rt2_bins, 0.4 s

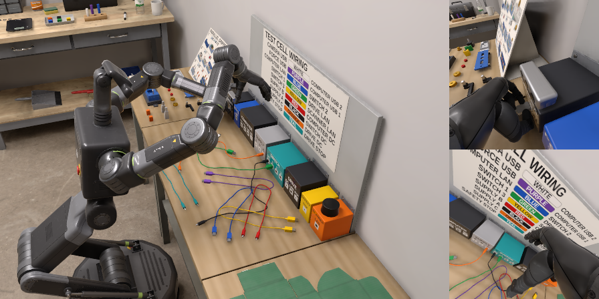R 593 -119 374, 0 0 -100, 100 0 0, 96, tips 15 -12 123, 21 106 124, 4 106 125, -13 107 122, -28 104 102. L 683 354 33, 48 0 -88, -2 -100 -1, 5, tips 20 -33 106, 18 -59 108, 7 -45 63, -10 -43 56, -22 -42 51. Base. Camera -3 -1412 1183, 29 75 -59, 93 -36 0

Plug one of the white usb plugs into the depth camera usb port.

0 128 128 128 128 128 128 0 128 128 128 128 128 128 128 128 128 128 128 128 128 128 128 117 128 128 128 132 127 255 129 118 121 130 136 121 128 128 128 128 127 127 128 128 128 128 128 128
